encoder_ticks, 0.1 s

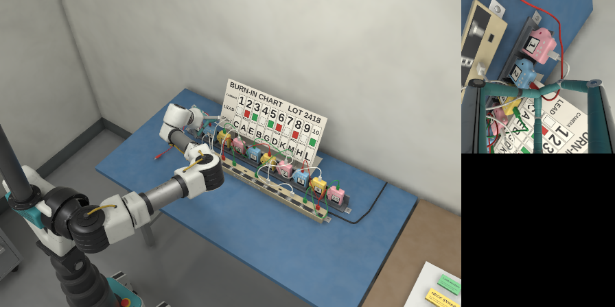R joints 90 24 -107 92 38 -62 88, 805 -30 891, 70 1 -72, 72 1 70, 0, tips 0 -2 164, 7 4 167, -7 4 167. Torso joints 317. Base. Camera -272 -955 2300, 52 40 -75, 57 -82 -4
3068,2323,828,3092,2482,1348,3045,0,0,-2,164,7,4,167,-7,4,167,317,0,0,2048

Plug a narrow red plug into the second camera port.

3065,2322,827,3089,2481,1350,3046,0,0,2,162,-2,-1,161,3,-1,161,317,0,0,2048
